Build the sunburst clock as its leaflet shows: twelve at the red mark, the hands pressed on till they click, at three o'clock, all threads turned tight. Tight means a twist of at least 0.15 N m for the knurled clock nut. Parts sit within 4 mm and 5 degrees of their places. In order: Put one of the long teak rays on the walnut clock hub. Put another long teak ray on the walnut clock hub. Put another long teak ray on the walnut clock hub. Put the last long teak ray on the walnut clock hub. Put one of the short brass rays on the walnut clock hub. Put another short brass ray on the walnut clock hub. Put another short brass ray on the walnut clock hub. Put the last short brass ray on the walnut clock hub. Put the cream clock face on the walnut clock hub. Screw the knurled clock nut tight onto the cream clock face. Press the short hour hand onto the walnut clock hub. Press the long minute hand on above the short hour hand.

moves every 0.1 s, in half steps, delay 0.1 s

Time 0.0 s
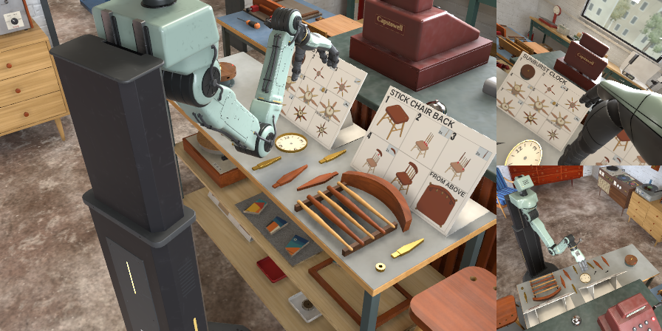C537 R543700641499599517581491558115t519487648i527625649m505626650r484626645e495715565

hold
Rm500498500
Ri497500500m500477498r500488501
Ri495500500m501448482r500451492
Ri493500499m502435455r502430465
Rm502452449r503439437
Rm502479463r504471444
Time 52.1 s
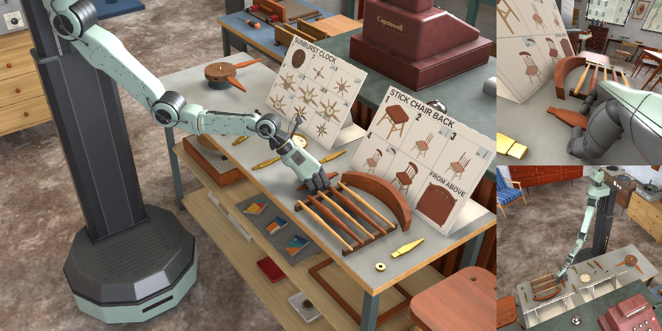C537 R547782594538591520550498413016t522531628i523579630m508552589r487548579e424727631

Rt500498500i500496500
Rt500501499i500498499
Rt500507498i501493497m500500497r500501497
Rt501513496i502489495m500500496r500500496
R498500500t501513496i502488495
R500490500t501514495i503486494m500500496r500500497
R500476500t500512496i502487495m500500496r500500497
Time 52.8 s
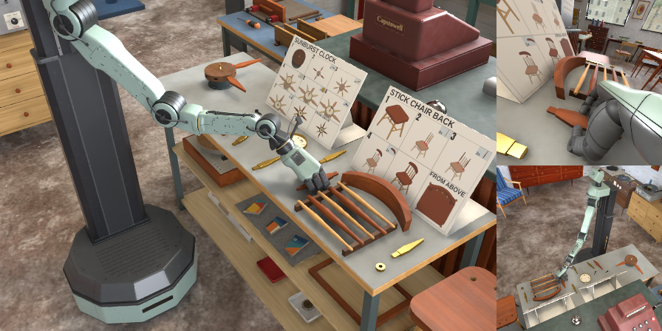C537 R546782594538591520550498413013t523533628i523577630m508552586r487548576e424727631

R500460500t500508498i501491497m500500496r500500497
R498464500t500505498i501493497m500500496r500501497
R500482500m500500496r500501497
Rr500501497
Rm500501497r500501497
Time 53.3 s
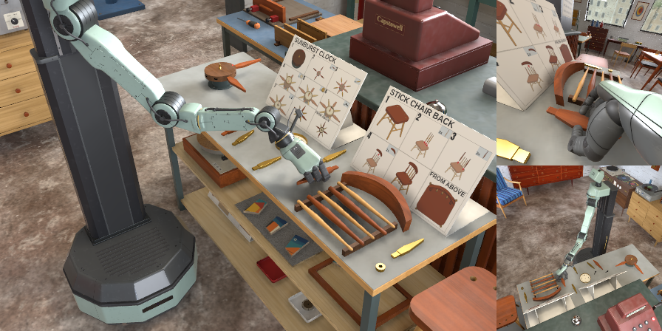C537 R546775594538591520549498413013t522533629i524578631m508552579r487549571e424727631

hold
R486496515
R463492542m500501499r500502499
R447494562t501506497i501492497
R442496568t501508497i501491496
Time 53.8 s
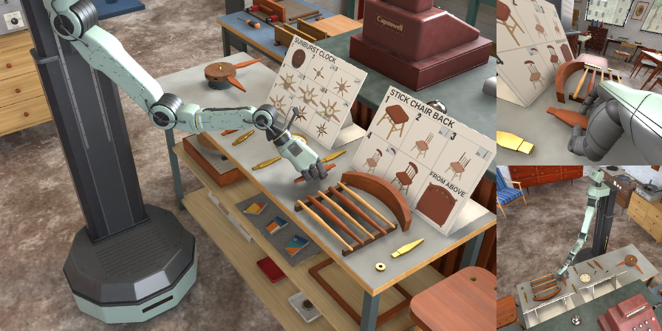C537 R543775598538591520549498413013t522533629i524578631m508554577r487551568e420731634

R453500555t501509496i502489495
R472502533t501511496i502488495
R488502515t501512495i503487494
Rt501511495i502487494
Rt500507497i501492496m500500499r500500499
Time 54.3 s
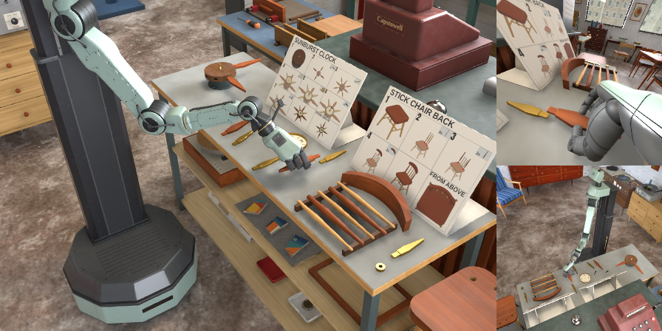C537 R532774610538590519549498413014t523533629i524577631m508554576r487552568e409740640

Rt500505498i500493497
Ri501493497
B497500500
B490500501
B479500501
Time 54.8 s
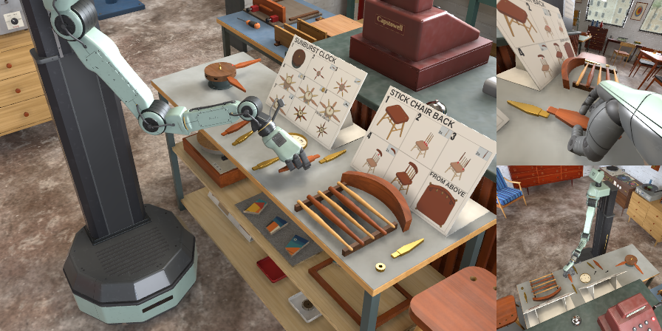C537 R532774610538591520549498413014t523533629i523578631m508554575r487552567e409739641

B467500502
B458500503
B451500504
B447500504
B444500504
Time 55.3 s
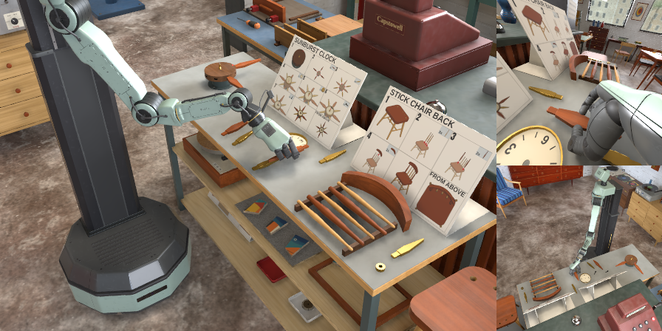C537 R523774628537591520550498414014t523533629i523578631m508554575r487552567e400739657

B444500504
B446500504
B451500504
B457500503
B466500502
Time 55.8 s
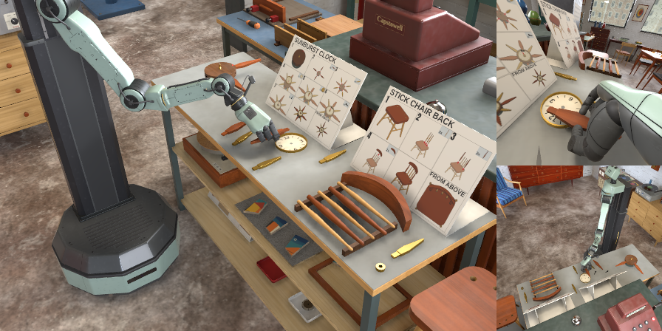C537 R508774656537591520551498414014t523533629i523578631m508554575r487552567e385739683

B477500502
B488500501
R502502496
hold
hold
